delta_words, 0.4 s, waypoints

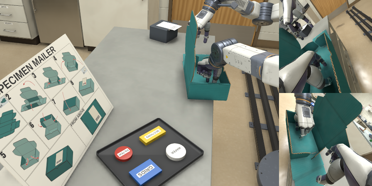R 265 493 1103, 0 100 -1, -78 0 -62, 49, tips 15 3 125, 15 91 125, 6 44 74, -10 40 66, -22 39 60. L 284 577 904, -1 100 1, 10 1 -99, 23, tips 15 -21 124, 15 -73 125, 6 -44 74, -10 -40 66, -21 -39 59. Base. Camera 1374, 0 57 82, 100 0 0

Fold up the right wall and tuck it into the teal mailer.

R right 9 down 50 near 27 tipaway 1 cw 5t500500500i500500500m500500499r500500499l500500500 L right 1 down 10 near 1 tipaway 0 open 7t501503501i499494501m500500500r500500500l499500500 B500500500
